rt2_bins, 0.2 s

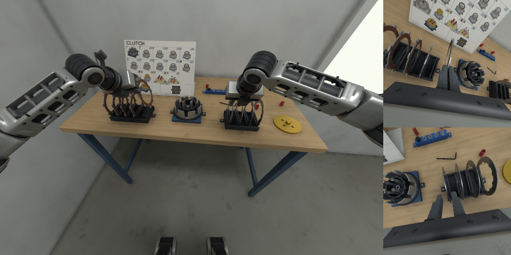R 546 -176 999, 51 -5 -86, -10 -100 0, 22. L 590 225 1032, 71 -18 -67, -1 -97 25, 2. Base. Head 0 47. Camera 119 0 1310, 68 0 -73, 0 -100 0

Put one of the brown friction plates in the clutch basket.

0 128 128 128 128 128 128 204 129 111 128 87 130 142 255 128 128 128 128 128
